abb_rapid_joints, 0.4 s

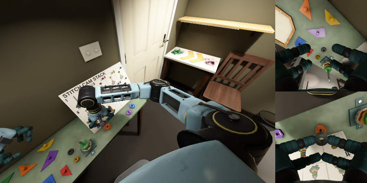R joints 66 15 -76 97 67 -99 -16, 419 6 112, 0 0 -100, -4 100 0, 16, tips 19 -15 109, 19 17 109, -19 8 106, -19 -8 105. L joints 118 69 -123 111 -83 80 6, 441 321 174, 0 0 -100, 85 -53 0, 36, tips 19 26 111, 19 -26 110, -19 -26 110, -19 26 111. Torso joints 732. Base. Camera 122 -40 612, 58 -35 -74, -52 -85 0
T_ROB_R: MoveAbsJ [66.0,15.4,-76.2,96.8,67.4,-99.1,-15.8], vmax, fine, tool0;
T_ROB_R: g_MoveTo 16.1;
T_ROB_R: Set_thumb [18.6,-15.4,108.9];
T_ROB_R: Set_index [18.6,16.9,109.0];
T_ROB_R: Set_middle [-18.6,7.7,105.6];
T_ROB_R: Set_ring [-18.6,-7.7,105.4];
T_ROB_L: MoveAbsJ [118.2,69.0,-123.4,110.6,-83.3,80.0,6.0], vmax, fine, tool0;
T_ROB_L: g_MoveTo 35.8;
T_ROB_L: Set_thumb [18.6,26.1,110.5];
T_ROB_L: Set_index [18.6,-25.9,110.2];
T_ROB_L: Set_middle [-18.6,-25.8,110.1];
T_ROB_L: Set_ring [-18.6,26.3,110.6];
Set_torso [732.2];
Set_base [0.0,0.0,0.0];

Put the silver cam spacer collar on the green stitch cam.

T_ROB_R: MoveAbsJ [69.9,-4.8,-77.6,81.6,67.6,-100.1,-10.5], vmax, fine, tool0;
T_ROB_R: g_MoveTo 1.2;
T_ROB_R: Set_thumb [18.7,-11.6,106.4];
T_ROB_R: Set_index [18.6,10.4,105.1];
T_ROB_R: Set_middle [-18.6,7.4,105.5];
T_ROB_R: Set_ring [-18.6,-7.4,105.4];
T_ROB_L: MoveAbsJ [118.2,69.0,-123.3,110.7,-83.3,80.1,6.0], vmax, fine, tool0;
T_ROB_L: g_MoveTo 35.6;
T_ROB_L: Set_thumb [18.6,25.9,110.0];
T_ROB_L: Set_index [18.6,-25.5,110.2];
T_ROB_L: Set_middle [-18.6,-25.5,110.2];
T_ROB_L: Set_ring [-18.6,25.9,110.6];
Set_base [0.2,-0.1,0.0];
